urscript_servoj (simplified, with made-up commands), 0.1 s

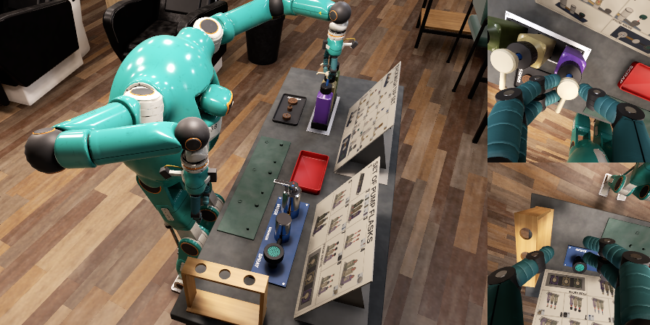R joints 99 121 -78 126 -67 94 102, 269 -434 1092, 0 0 -100, -26 97 0, 36, tips 0 -27 145, 12 26 147, -12 26 147. L joints 78 78 -54 94 -84 102 -36, 463 366 1052, -1 3 -100, 32 -95 -3, 21, tips 0 20 145, 12 -18 146, -12 -18 146. Torso joints 483. Base. Camera 572 -1028 1866, -22 69 -69, 95 31 0
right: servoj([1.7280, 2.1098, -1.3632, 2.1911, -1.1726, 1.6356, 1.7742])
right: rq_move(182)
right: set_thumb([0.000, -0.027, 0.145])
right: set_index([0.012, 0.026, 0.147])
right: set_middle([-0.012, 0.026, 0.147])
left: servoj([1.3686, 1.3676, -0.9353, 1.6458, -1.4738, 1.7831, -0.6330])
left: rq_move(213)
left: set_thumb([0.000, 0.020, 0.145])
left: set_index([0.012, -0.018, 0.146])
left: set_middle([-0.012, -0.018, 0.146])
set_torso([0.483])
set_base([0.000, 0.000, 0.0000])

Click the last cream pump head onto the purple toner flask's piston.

right: servoj([1.7288, 2.1089, -1.3619, 2.1909, -1.1721, 1.6366, 1.7755])
right: set_index([0.012, 0.026, 0.146])
left: servoj([1.3557, 1.3693, -0.9379, 1.6531, -1.4779, 1.7703, -0.6321])
left: rq_move(243)
left: set_thumb([0.000, 0.004, 0.139])
left: set_index([0.012, -0.005, 0.141])
left: set_middle([-0.012, -0.007, 0.142])
